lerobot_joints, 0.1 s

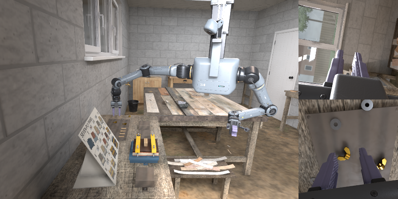R joints 91 98 -116 64 -68 10 28, 213 -776 81, 0 0 -100, -51 86 0, 40. L joints -29 35 -54 127 61 8 -87, 326 172 139, 100 -1 -1, -1 -1 -100, 20. Torso joints 438. Base. Camera 1501 65 597, -90 -37 -24, -39 92 3
{"right_j1.pos": 91.3, "right_j2.pos": 97.8, "right_j3.pos": -115.6, "right_j4.pos": 64.3, "right_j5.pos": -67.7, "right_j6.pos": 10.4, "right_j7.pos": 28.1, "right_grip.pos": 43, "left_j1.pos": -29.3, "left_j2.pos": 34.9, "left_j3.pos": -54.2, "left_j4.pos": 127.4, "left_j5.pos": 61.3, "left_j6.pos": 7.7, "left_j7.pos": -86.8, "left_grip.pos": 21, "t1.pos": 437.9, "forward.pos": 0.0, "left.pos": 0.0, "turn_left.pos": 0.0}

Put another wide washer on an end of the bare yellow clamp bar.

{"right_j1.pos": 89.0, "right_j2.pos": 95.5, "right_j3.pos": -121.0, "right_j4.pos": 55.6, "right_j5.pos": -62.6, "right_j6.pos": 17.6, "right_j7.pos": 40.5, "right_grip.pos": 43, "left_j1.pos": -29.2, "left_j2.pos": 34.9, "left_j3.pos": -54.1, "left_j4.pos": 127.4, "left_j5.pos": 61.3, "left_j6.pos": 7.7, "left_j7.pos": -86.7, "left_grip.pos": 21, "t1.pos": 437.9, "forward.pos": 0.1, "left.pos": 0.1, "turn_left.pos": 0.0}
